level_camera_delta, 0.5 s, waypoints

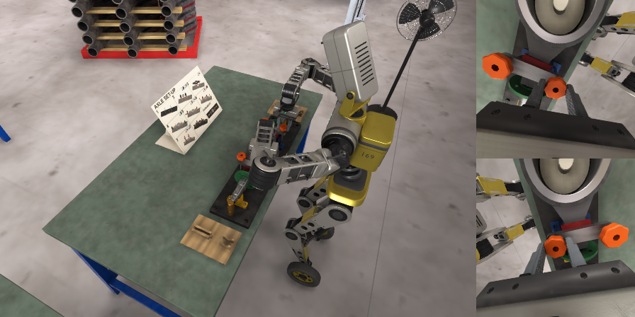R 230 943 1076, 0 100 0, -90 0 43, 39. L 111 942 834, 0 100 0, 96 0 -26, 39. Base. Camera 1933, 0 74 68, 100 -1 0

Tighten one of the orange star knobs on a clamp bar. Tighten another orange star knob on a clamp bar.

R501500501499616501461 L500500499500612500490 B500500500
